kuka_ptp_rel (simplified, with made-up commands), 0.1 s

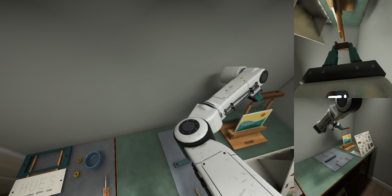R joints -17 58 69 84 93 58 -161, 913 -348 318, 2 -82 -57, 94 21 -27, 36. Torso joints 600. Base. Camera 522 195 721, 68 0 -73, 1 -100 0

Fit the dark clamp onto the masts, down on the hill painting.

PTP_REL {A1 -0.26, A2 -0.27, A3 0.07, A4 0.30, A5 0.02, A6 -0.09, A7 0.06}
GRIP(0.0)
